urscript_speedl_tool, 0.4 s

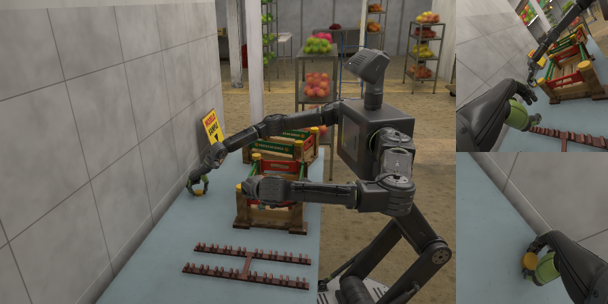R -194 787 1428, -4 100 -1, -100 -4 -8, 34, tips 15 21 124, 24 68 125, 6 71 125, -10 40 65, -21 39 58. L 54 567 942, -10 91 40, 23 41 -88, 26, tips 15 -26 125, 24 -67 125, 6 -67 125, -10 -40 66, -21 -39 59. Base. Camera 804, -3 39 92, 100 7 0

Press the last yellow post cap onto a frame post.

speedl(in_tool([-0.001, 0.003, -0.126, 0.00, 0.00, 0.00]), a=5) # right
rq_move(207) # right
set_thumb([-0.001, 0.003, -0.001]) # right
set_index([0.000, -0.005, -0.001]) # right
set_middle([0.000, -0.005, -0.001]) # right
set_ring([0.000, 0.000, -0.006]) # right
set_little([0.002, 0.003, -0.003]) # right
speedl(in_tool([0.000, 0.000, 0.000, 0.00, 0.00, 0.00]), a=5) # left
rq_move(185) # left
set_thumb([0.000, 0.000, 0.000]) # left
set_index([0.000, 0.000, 0.000]) # left
set_middle([0.000, 0.000, 0.000]) # left
set_ring([0.000, 0.000, 0.000]) # left
set_little([0.000, 0.000, 0.000]) # left
set_base([0.000, 0.000, 0.000])
